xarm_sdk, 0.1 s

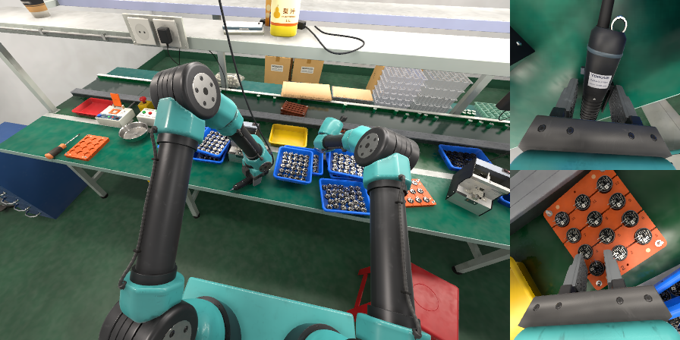R 905 -216 37, 54 -23 -81, -39 -92 0, 30. L 599 134 19, -1 0 -100, -69 -72 0, 52. Camera 45 15 747, 63 13 -76, 20 -98 0
right.set_servo_cartesian([905.1, -215.5, 36.8, 179.9, -35.9, -23.0])
right.set_gripper_position(267)
left.set_servo_cartesian([599.3, 134.3, 18.7, 179.9, 0.5, -44.0])
left.set_gripper_position(470)

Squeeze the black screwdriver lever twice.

right.set_servo_cartesian([905.0, -215.6, 31.3, 179.8, -35.8, -22.9])
right.set_gripper_position(269)
left.set_servo_cartesian([599.5, 134.3, 18.6, 179.9, 0.5, -44.0])
